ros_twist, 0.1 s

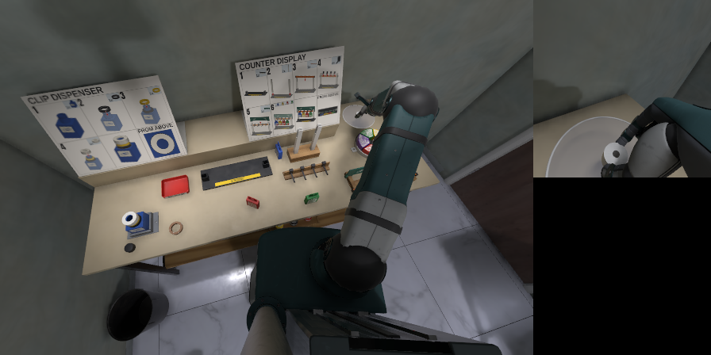R 759 -245 77, 28 24 -93, 67 -74 1, 15, tips 15 26 124, 15 66 125, 6 44 65. Base. Head 2 62. Camera 5 176 804, 47 2 -88, 4 -100 0

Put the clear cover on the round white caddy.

twist: {linear: {x: -0.172, y: -0.074, z: 0.065}, angular: {x: -0.01, y: 0.02, z: -0.18}}
gripper: {position: 0.000}
thumb: {thumb_x: 0.000, thumb_y: 0.012, thumb_z: 0.000}
index: {index_x: 0.000, index_y: -0.015, index_z: -0.004}
middle: {middle_x: 0.000, middle_y: -0.001, middle_z: -0.010}
cmd_vel: {linear: {x: 0.000, y: 0.000}, angular: {z: 0.00}}
head: {pan: 0.00, tilt: 0.00}
